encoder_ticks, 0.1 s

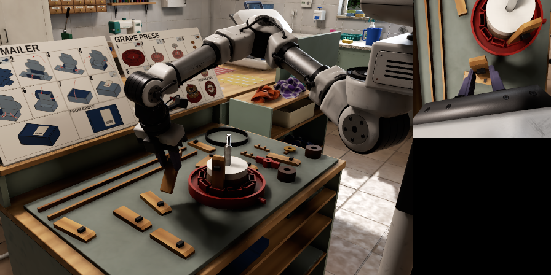R joints 19 114 -99 110 -76 97 -15, 638 189 1006, 8 -38 -92, -98 -20 0, 31. Torso joints 676. Base. Camera 32 765 1412, 60 -71 -37, -76 -65 2
2260,3341,923,3295,1186,3147,1881,31,676,0,0,2048

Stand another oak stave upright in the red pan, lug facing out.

2221,3372,860,3269,1266,3253,2020,0,676,0,0,2048
